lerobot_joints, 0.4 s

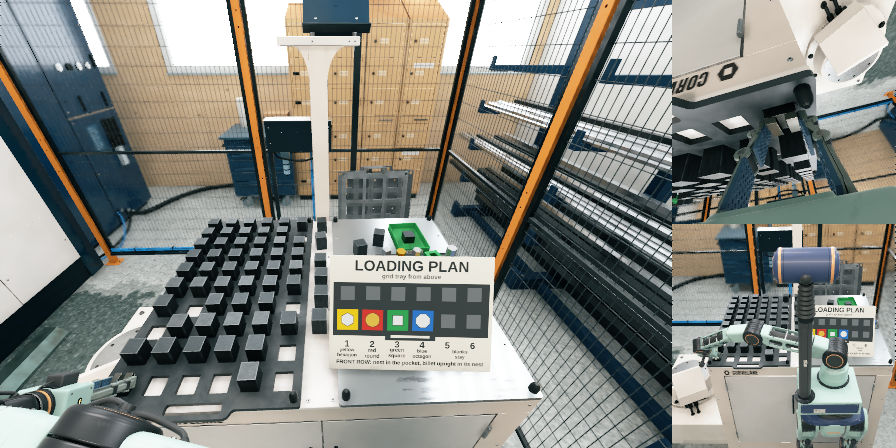R joints -80 74 -10 47 -34 57 97, 373 646 29, 63 -3 -78, 3 100 -1, 44. Torso joints 450. Base. Camera 10 131 708, 84 -4 -54, -5 -100 0
{"j1.pos": -79.6, "j2.pos": 74.0, "j3.pos": -10.2, "j4.pos": 46.6, "j5.pos": -34.3, "j6.pos": 57.3, "j7.pos": 97.4, "grip.pos": 32, "t1.pos": 449.9, "forward.pos": 0.0, "left.pos": 0.0, "turn_left.pos": 0.0}

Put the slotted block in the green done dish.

{"j1.pos": -79.4, "j2.pos": 65.8, "j3.pos": -10.6, "j4.pos": 53.3, "j5.pos": -34.3, "j6.pos": 57.5, "j7.pos": 95.4, "grip.pos": 25, "t1.pos": 450.2, "forward.pos": 0.0, "left.pos": -0.1, "turn_left.pos": 0.0}
